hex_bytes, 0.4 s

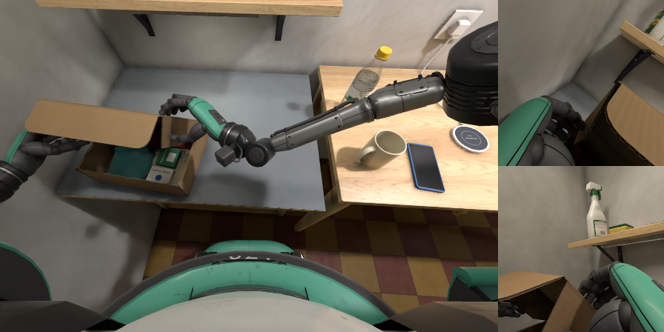R -180 343 284, -90 43 5, -25 -61 76, 43, tips 15 18 124, 21 76 126, 4 75 125, -12 76 122, -28 78 109. L -430 387 291, 73 36 58, 62 0 -78, 50, tips 15 -14 124, 21 -80 125, 4 -80 126, -12 -80 121, -27 -82 110. Base. Head 0 55. Camera 545, 0 89 46, 100 0 0

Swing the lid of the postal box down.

7FE78D83D7D07B1746B547FA81480380080080080080080080080080080080080079C8227F78008008007B5800800800800800800800800800800800800800800800800800800800800
